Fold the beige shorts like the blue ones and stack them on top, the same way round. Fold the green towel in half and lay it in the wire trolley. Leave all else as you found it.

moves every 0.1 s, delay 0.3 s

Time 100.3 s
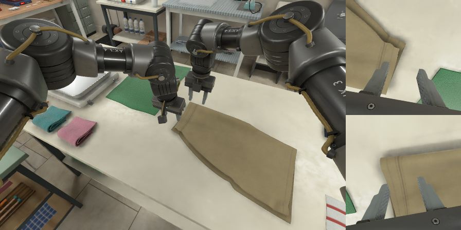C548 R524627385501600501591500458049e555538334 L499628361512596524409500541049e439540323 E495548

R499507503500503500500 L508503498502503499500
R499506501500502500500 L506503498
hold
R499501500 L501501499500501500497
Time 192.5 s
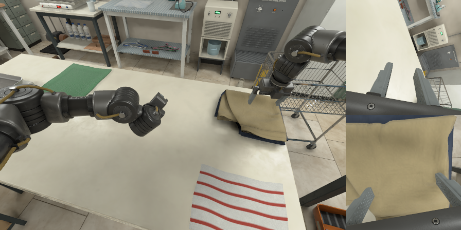C548 R596626382503598517600498494108e617537316 L481619377510546588570434526038e407569319 E495548

R493491500499490499500 L495500501496511515500e500480502
R492491499499491499500 L496500500496511515500e502480502
R493492499499491499500 L496500500496511514500e500480502
R492492499499491500500 L496499500496511514500e500483501
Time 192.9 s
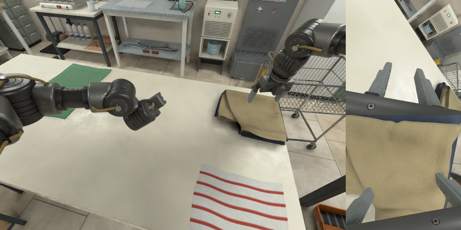C548 R594622382502599516600497506108e616535317 L479618377513552585584449518041e406564319 E495548

R492493499499491500500 L495500500496510513500
R494495500499494500500e495494502 L497500500497506508500
Re497496501
L500500500
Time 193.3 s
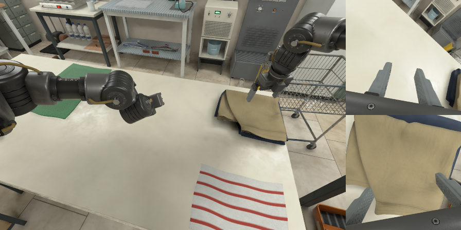C548 R591618381500599515598497521108e614532317 L478618378515560579596471504041e406555320 E495548

hold
hold
hold
R495497499501496499500 L498500500499505505500
R491495499501492499500 L496500500498509511500
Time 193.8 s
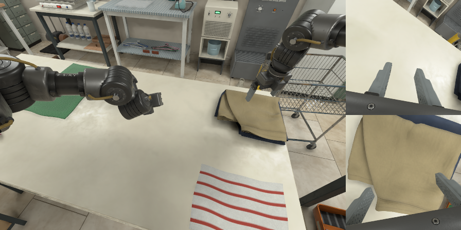C548 R590618381500599514597497525108e613531317 L477618378514562577597476502041e406554320 E495548

R488493499500490499500 L494499500497511513500
R489494499499490499496 L494499500496511513500
R488495499499490499500 L494499501495511513500
R488496499499491499493 L495500500495511512500
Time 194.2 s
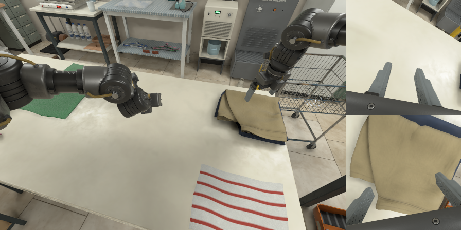C548 R587616381499599515594496533108e613530318 L476619378514566574599487492041e406551320 E495548

R488496500499491499500 L496500500495511512500
R488496499499490500496 L495500499495511512500
R487496499499490500500 L495499500495511512500
R486497499499491499497 L495499500495511511500
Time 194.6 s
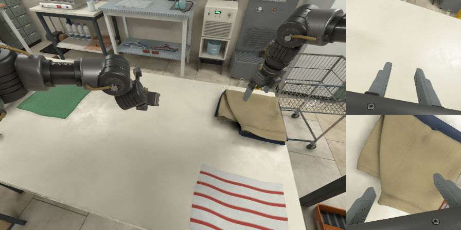C548 R582614381499599514589495545101e610528319 L474618378513573567597504477041e407546320 E495548

R485497499499491499500 L495499500495511510500
R485498499499490499496 L494500500495511510503
R485498499499490499500 L494500499495511510500
R484499499499490499496 L495499499495510510500
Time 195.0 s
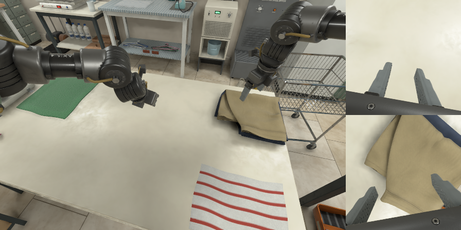C548 R576613381498599512582495557094e606527320 L472618378511580560591516461041e408542320 E495548

R484499499499491500500 L495499500495510510500
R484499499499491500497 L495500500494511509500
R483499499499490499500 L495500500494511509500
R482500498499490499496 L495499500494510508500
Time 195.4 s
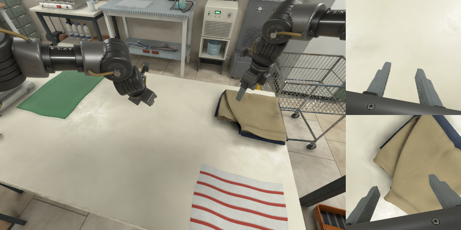C548 R570612380498599510573495568086e602526322 L469618378508585552581525447044e411538320 E495548

R481500498499491499500e485495505 L495499500494510508500
R482500499499491500497 L495499499494511507500
R481500499499490500500 L495499499494511507500
R481501498499490499496 L494499500494510507500
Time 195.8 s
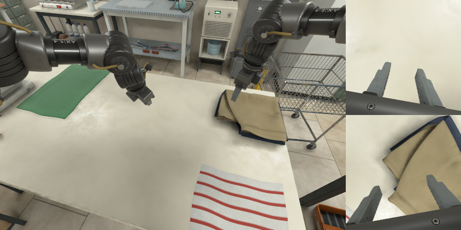C548 R564612380498600509564495576079e598525324 L468618378505589545570529435044e413536320 E495548

R480501499499491499500 L495499500494510506500
R479501499499491499496 L495499500494510506500
R478501499499490499500 L495499499494510505500
R478501499499490499497 L495499499494510505500
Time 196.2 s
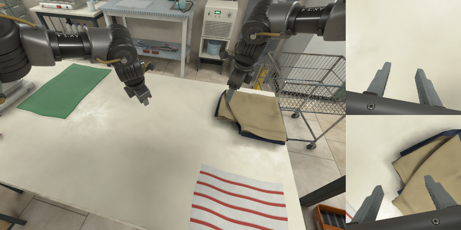C548 R556613379498600507553495585072e592524326 L466618378502593536556529423044e416534320 E495548

R478502499499491500500 L495499499494510504500
R477502498499491500496 L495499500494510504500
R477502498499491499500 L495499500493510504500
R476501499499490499496 L495499500493509503500
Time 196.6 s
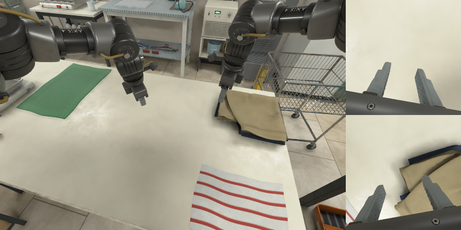C548 R547613379498600505541496591065e585524328 L464618377500596528543525413044e419532320 E495548

R475502499499490499500 L495499500494509503500
R475502499499490499497 L494499500494509502500
R475502498499491500500 L495498499494510502500
R474502498499491500497 L495498499494509501500
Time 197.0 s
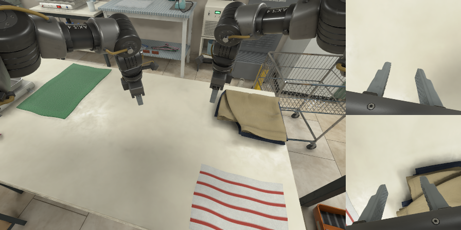C548 R538614378498600503529497596057e577524330 L462617377498598519529518406044e423531321 E495548

R475503499499491499500 L496498500494509501500
R476503499499491499497 L496499500494509501500
R479502499499492500500 L496499500495508500500
R481501499500494500500 L496499500496507499503
